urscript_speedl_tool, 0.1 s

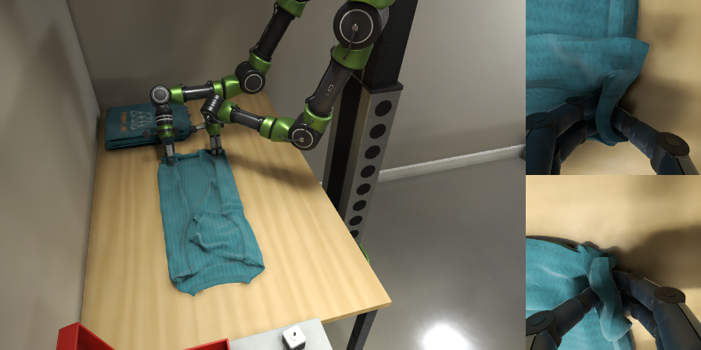R -349 878 1152, 0 100 -5, -28 5 96, 3, tips 0 -15 145, 12 4 147, -12 6 147. L -182 877 1207, 1 100 -5, -28 5 96, 1, tips 0 3 145, 12 -17 146, -12 -14 146. Base. Camera 1716, 1 64 77, 100 -1 0

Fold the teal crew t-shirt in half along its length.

speedl(in_tool([-0.003, -0.004, -0.010, 0.00, 0.00, 0.00]), a=5) # right
rq_move(255) # right
set_thumb([0.000, 0.000, 0.000]) # right
set_index([0.000, 0.000, 0.000]) # right
set_middle([0.000, 0.000, 0.000]) # right
speedl(in_tool([0.005, 0.006, -0.010, 0.00, 0.00, 0.00]), a=5) # left
rq_move(255) # left
set_thumb([0.000, 0.000, 0.000]) # left
set_index([0.000, 0.000, 0.000]) # left
set_middle([0.000, 0.000, 0.000]) # left
set_base([0.000, 0.000, 0.00])
